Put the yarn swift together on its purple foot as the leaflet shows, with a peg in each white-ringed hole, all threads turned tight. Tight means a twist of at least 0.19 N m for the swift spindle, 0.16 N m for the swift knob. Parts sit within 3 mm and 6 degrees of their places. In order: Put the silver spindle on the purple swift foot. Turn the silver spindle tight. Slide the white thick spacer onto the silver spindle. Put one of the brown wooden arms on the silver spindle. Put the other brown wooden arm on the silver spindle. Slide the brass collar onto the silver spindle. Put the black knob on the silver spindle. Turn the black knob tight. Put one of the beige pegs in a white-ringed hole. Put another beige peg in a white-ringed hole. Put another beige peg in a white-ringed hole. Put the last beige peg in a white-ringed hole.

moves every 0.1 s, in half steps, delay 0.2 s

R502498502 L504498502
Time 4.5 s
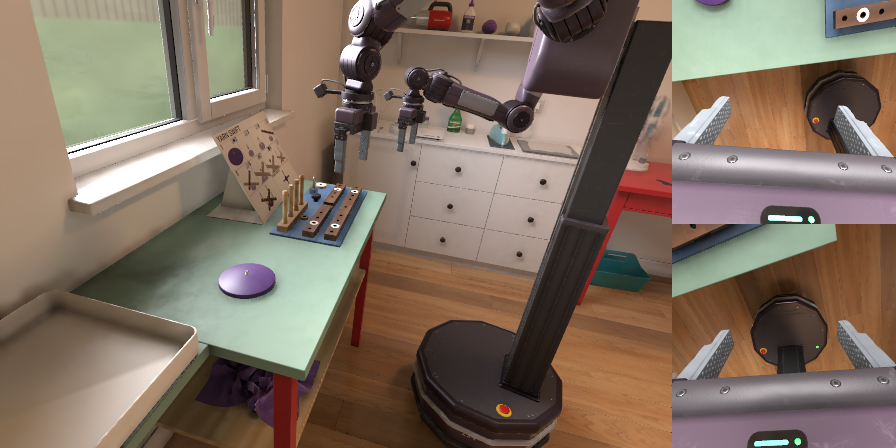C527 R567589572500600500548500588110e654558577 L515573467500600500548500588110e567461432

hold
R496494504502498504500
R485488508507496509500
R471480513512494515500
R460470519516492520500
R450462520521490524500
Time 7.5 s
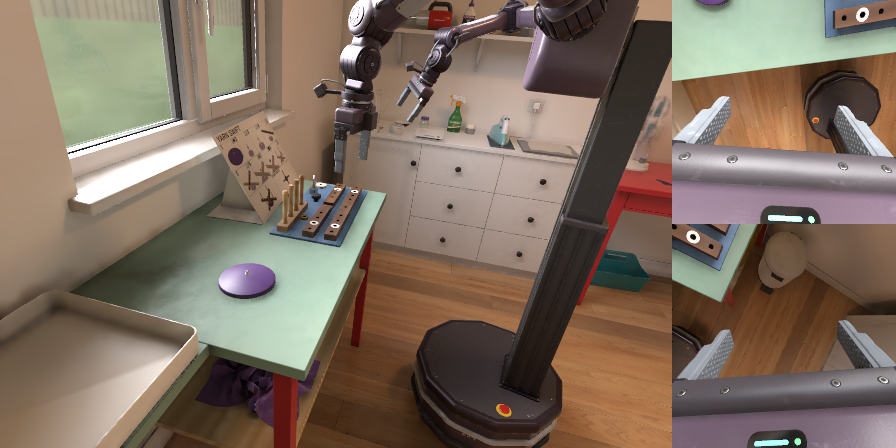C527 R576572635462591519479471593110e666482651 L516573468500600500548500588110e567461432

R604500526483532478500e540482497
R592500514484530480500e538490498
R579498505484528482500e528490497
R566498498486522485500e526492497
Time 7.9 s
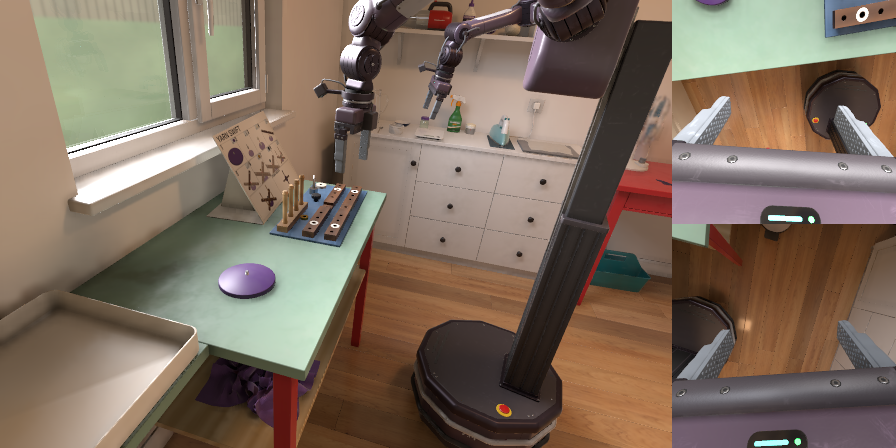C527 R604573645487598512502489599110e682477651 L516573468500600500548500588110e567461432

R552498496489518489500e520498498
R540498495491514491500e512498499
R528500495493510495500e502498498
R516498496496506496500
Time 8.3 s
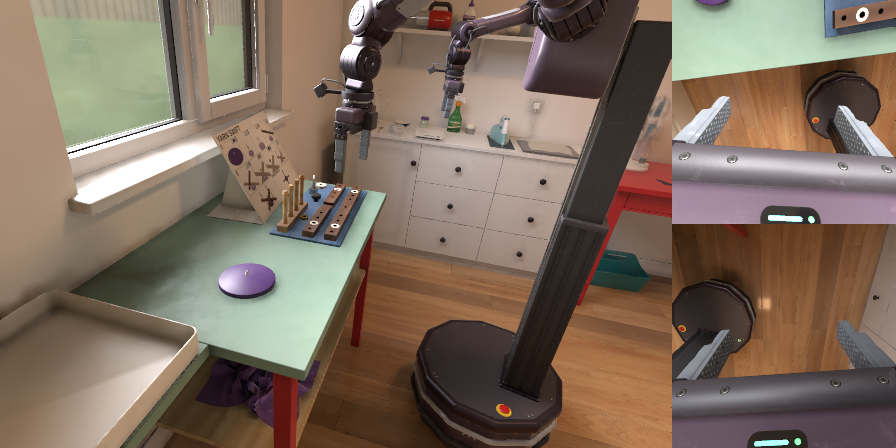C527 R616572645497600503517497598110e687477650 L516573468500600500548500588110e567461432

hold
hold
hold
hold
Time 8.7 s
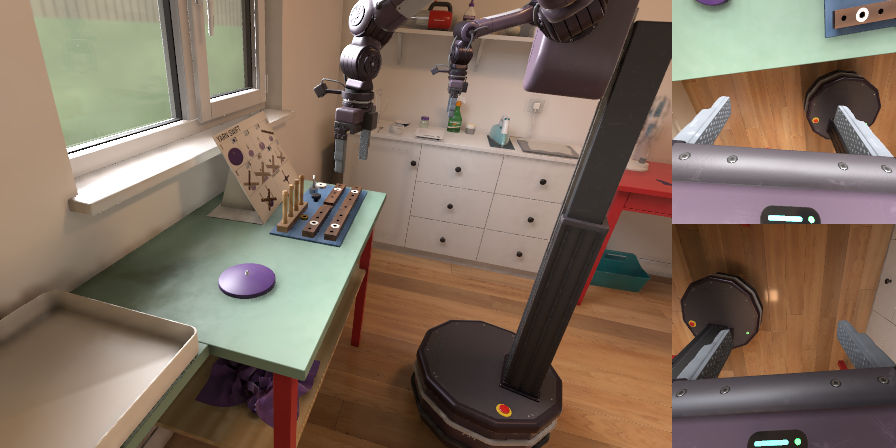C527 R620572644500600500522500598110e689477650 L516573468500600500548500588110e567461432

hold
R504498500
hold
hold
hold
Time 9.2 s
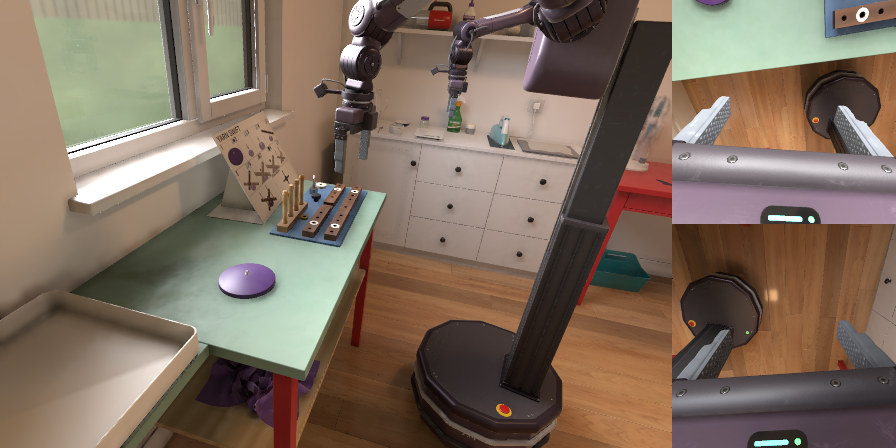C527 R620572644500600500522500598110e689477650 L516573468500600500548500588110e567461432

B501502500
B502507501
B504514502
R499498494 B507521503
B510528504
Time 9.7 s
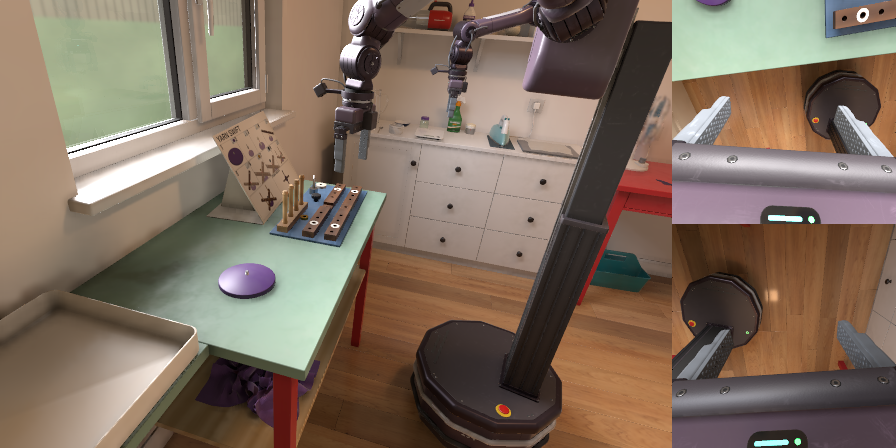C527 R619572644500600500522500598110e688477649 L515573467500600500548500588110e566461431

B511534506
B513539506
B515544507
B516549507
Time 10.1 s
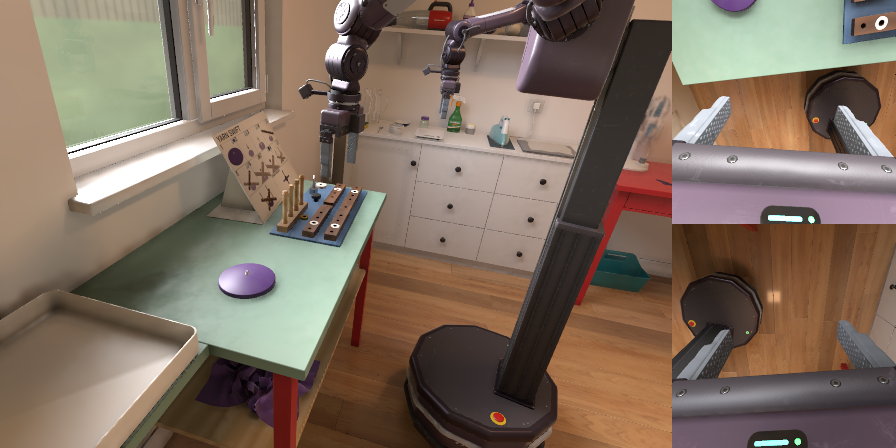C527 R608572635500600500520500598110e676477641 L506573456500600500547500588110e558461421

B517553508
B518556509
B519558509
B520560509
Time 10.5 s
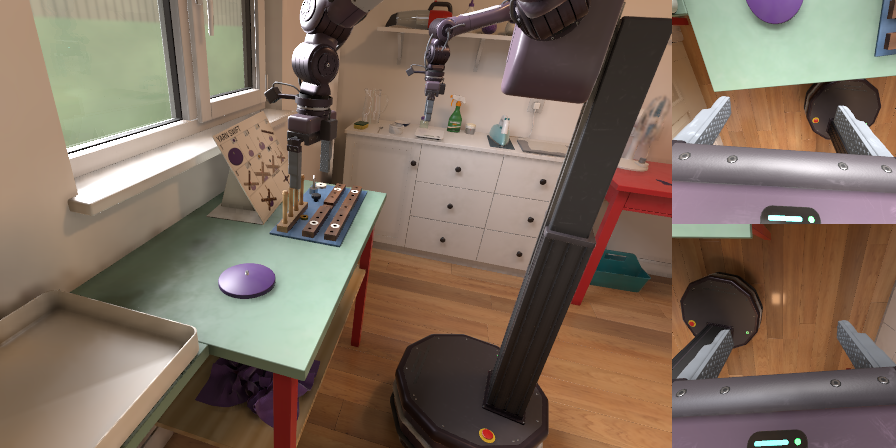C527 R589572618500600500518500598110e658477625 L491573438500600500545500589110e544461403

B520562509
B520562509
B520561510
B520559510
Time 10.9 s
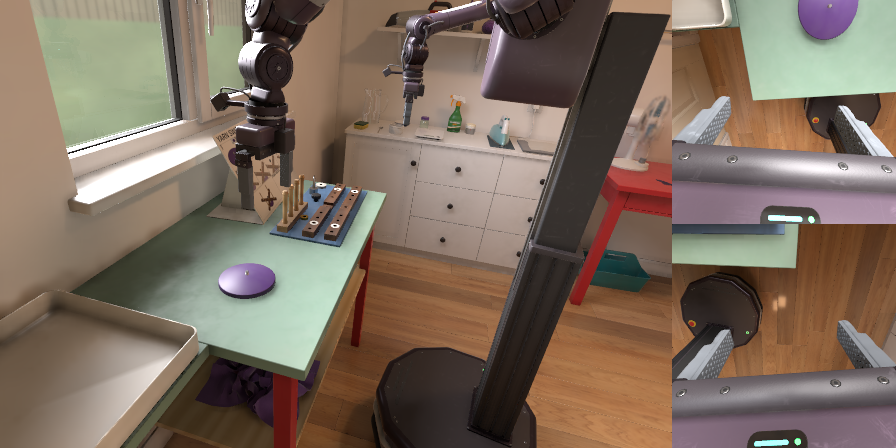C527 R566572596500600500515500599110e634477605 L473573413500600500542500591110e527461380

B519557509
B518554508
B516551507
B515547507
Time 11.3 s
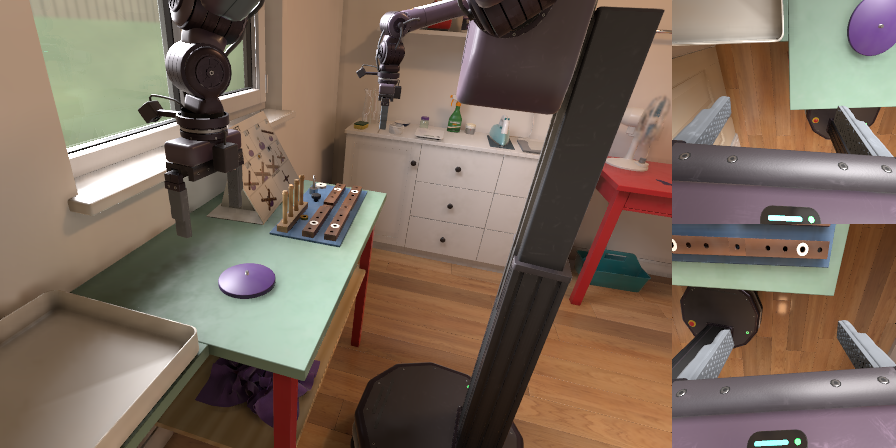C527 R540572570500600500512500599110e606477580 L454573384500600500539500592110e507461352

B514542507
B512536506
B510530504
B508524503
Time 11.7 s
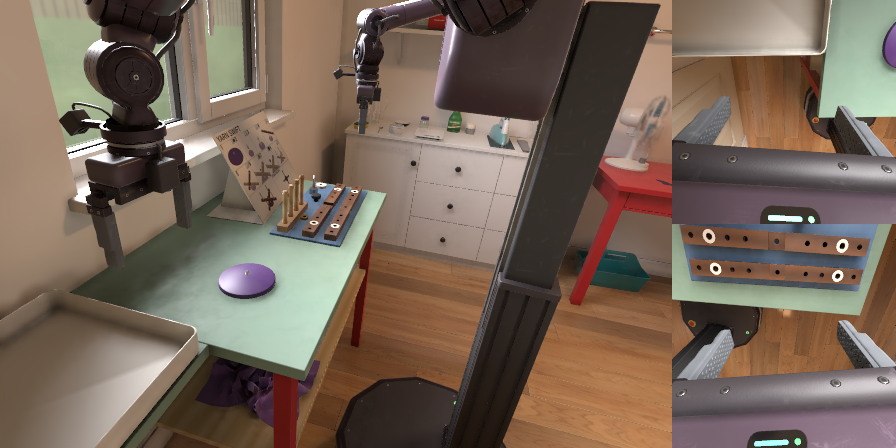C527 R524572553500600500510500599110e590477565 L441573365500600500537500593110e496461334

B506518503
B503511502
hold
hold
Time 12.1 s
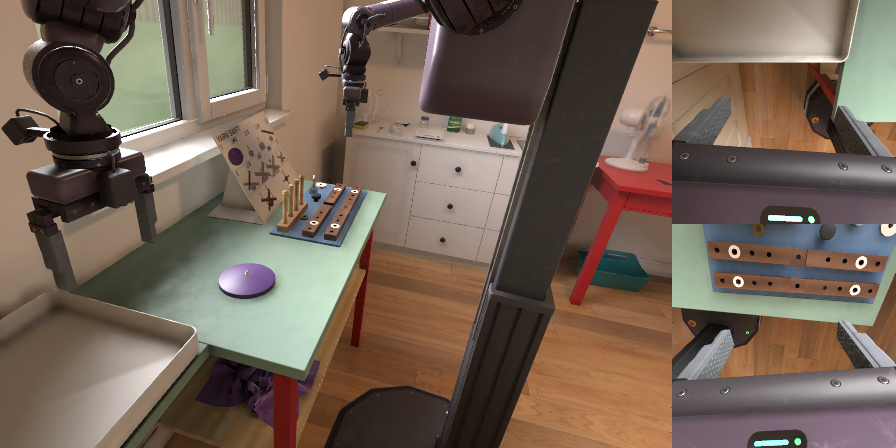C527 R516572544500600500509500600110e584477559 L435573356500600500536500593110e491461327

hold
hold
hold
hold
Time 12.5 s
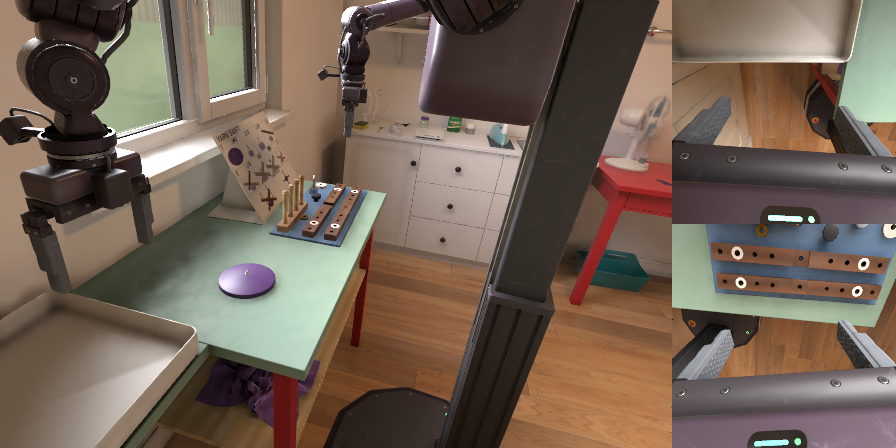C527 R516572544500600500509500600110e584477559 L436573356500600500536500593110e491461327

hold
hold
hold
hold
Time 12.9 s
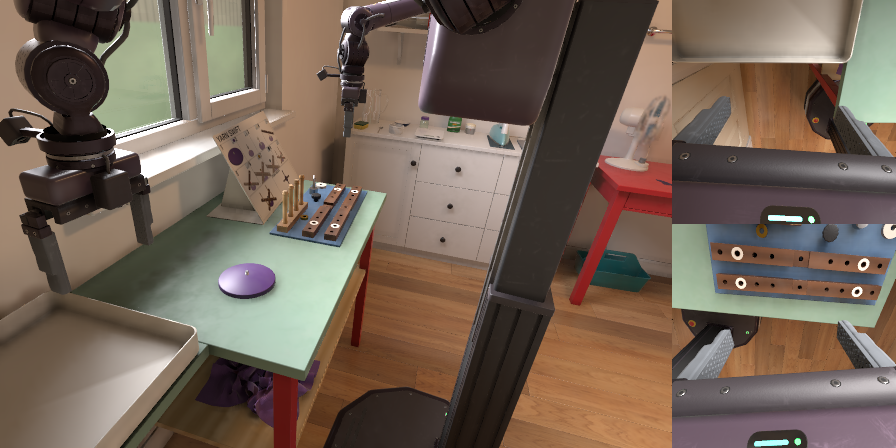C527 R516572544500600500509500600110e583477559 L435573355500600500536500593110e491461327

hold
R502506500e494504500 L502506500e494506506
R502518498e494518500 L502518500e494518506
R502530498e494530500 L502530498e496532504
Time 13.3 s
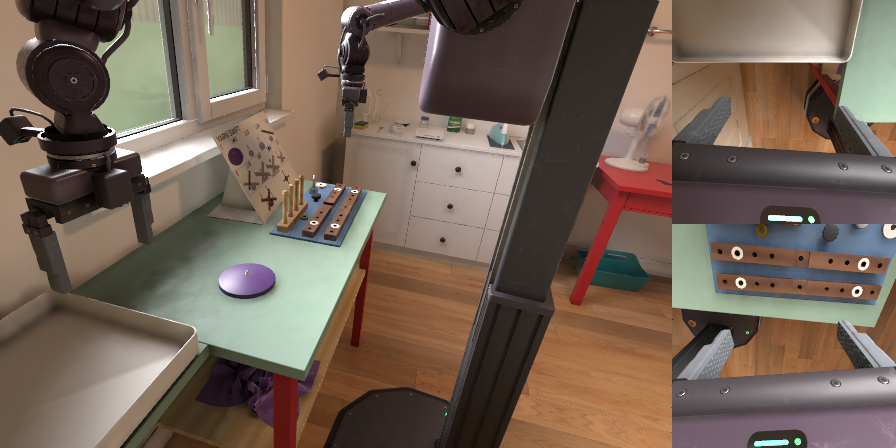C527 R516572544500600500509500600110e583477559 L435573356500600500536500593110e491461327

R502542500e492538500 L502540498e496540504
R502550500e492542500 L502550500e492544506
R502546500e492540500 L502544500e492542506
R502538500e494536500 L504538500e496538504
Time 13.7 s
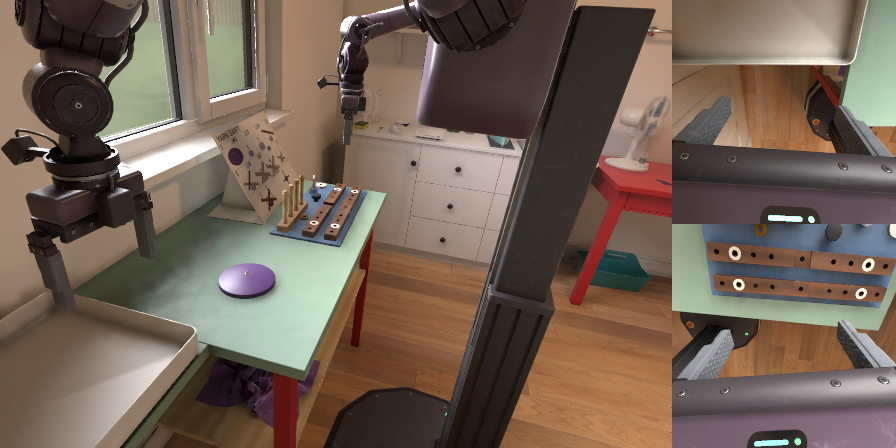C527 R516579544500600500509500600110e583483559 L435580356500600500536500593110e491468327

R504536500e496536500 L504536500e496538504
R504538500e494536500 L504536498e496538504
R504536500e494536500 L502534498e496538504
R502534500e494536500 L502534500e496538504
